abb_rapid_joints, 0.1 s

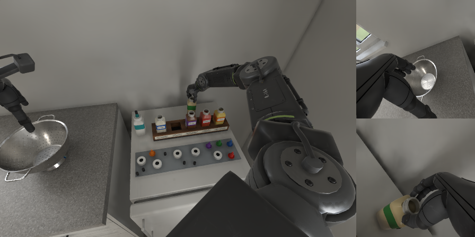R joints 85 62 -125 55 110 -21 4, 570 -565 122, -1 0 -100, 97 -25 -1, 34, tips 13 15 105, 20 62 106, 5 61 106, -8 35 48, -18 34 43. L joints 135 23 -116 107 -89 66 -98, 510 32 448, 0 0 -100, -100 0 0, 81, tips 13 10 103, 18 -89 104, 3 -90 105, -11 -90 102, -24 -88 86. Torso joints 871. Base. Head -42 47. Camera 114 -55 691, 51 -45 -73, -67 -75 0
T_ROB_R: MoveAbsJ [85.2,61.7,-125.4,55.0,109.9,-20.6,4.5], vmax, fine, tool0;
T_ROB_R: g_MoveTo 33.7;
T_ROB_R: Set_thumb [13.1,15.2,104.7];
T_ROB_R: Set_index [19.9,61.9,105.7];
T_ROB_R: Set_middle [5.1,61.1,105.7];
T_ROB_R: Set_ring [-8.2,34.6,47.8];
T_ROB_R: Set_little [-18.5,34.1,43.2];
T_ROB_L: MoveAbsJ [134.7,23.0,-115.6,106.8,-89.5,66.5,-97.9], vmax, fine, tool0;
T_ROB_L: g_MoveTo 80.6;
T_ROB_L: Set_thumb [12.7,10.3,103.3];
T_ROB_L: Set_index [17.7,-89.0,104.3];
T_ROB_L: Set_middle [3.3,-89.5,105.3];
T_ROB_L: Set_ring [-10.5,-90.1,102.1];
T_ROB_L: Set_little [-23.7,-87.9,85.7];
Set_torso [871.4];
Set_base [0.0,0.0,0.0];
Set_head [-41.7,46.9];

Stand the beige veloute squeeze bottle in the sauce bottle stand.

T_ROB_R: MoveAbsJ [69.6,60.4,-98.4,40.8,133.1,-35.4,-47.7], vmax, fine, tool0;
T_ROB_R: g_MoveTo 42.6;
T_ROB_R: Set_thumb [13.2,11.2,104.6];
T_ROB_R: Set_index [19.9,65.9,105.6];
T_ROB_R: Set_middle [5.1,65.9,105.6];
T_ROB_R: Set_ring [-8.2,33.7,52.4];
T_ROB_R: Set_little [-18.5,33.1,45.2];
T_ROB_L: MoveAbsJ [134.7,23.0,-115.6,106.7,-89.5,66.4,-98.0], vmax, fine, tool0;
Set_base [-0.2,0.0,0.0];
Set_head [-41.6,46.8];
